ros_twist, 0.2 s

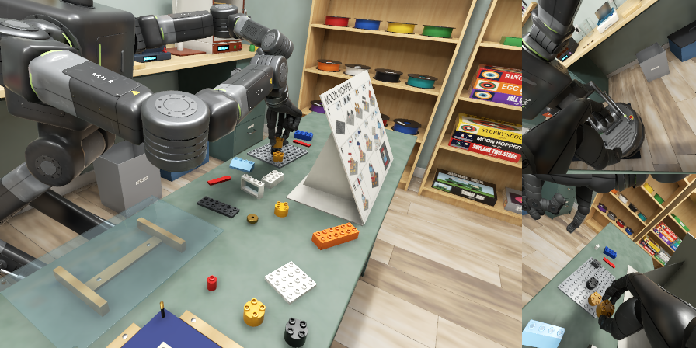R 539 32 850, -1 -1 -100, 53 85 -1, 24, tips 15 27 124, 24 65 125, 6 67 125, -10 43 56, -22 42 51. L 418 199 881, 0 0 -100, 99 -16 0, 46, tips 15 -16 124, 24 -77 125, 6 -77 125, -10 -40 66, -22 -40 59. Base. Camera 492 -760 1173, 1 87 -49, 100 3 8

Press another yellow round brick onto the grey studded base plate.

right_twist: {linear: {x: 0.132, y: 0.223, z: -0.010}, angular: {x: 0.00, y: 0.02, z: 0.36}}
right_gripper: {position: 0.009}
right_thumb: {thumb_x: 0.000, thumb_y: 0.000, thumb_z: 0.000}
right_index: {index_x: 0.000, index_y: 0.000, index_z: 0.000}
right_middle: {middle_x: 0.000, middle_y: 0.000, middle_z: 0.000}
right_ring: {ring_x: 0.000, ring_y: 0.000, ring_z: 0.000}
right_little: {little_x: 0.000, little_y: 0.000, little_z: 0.000}
left_twist: {linear: {x: 0.000, y: 0.000, z: 0.000}, angular: {x: 0.00, y: 0.00, z: 0.00}}
left_gripper: {position: 0.046}
left_thumb: {thumb_x: 0.000, thumb_y: 0.000, thumb_z: 0.000}
left_index: {index_x: 0.000, index_y: 0.000, index_z: 0.000}
left_middle: {middle_x: 0.000, middle_y: 0.000, middle_z: 0.000}
left_ring: {ring_x: 0.000, ring_y: 0.000, ring_z: 0.000}
left_little: {little_x: 0.000, little_y: 0.000, little_z: 0.000}
cmd_vel: {linear: {x: 0.000, y: 0.000}, angular: {z: 0.00}}
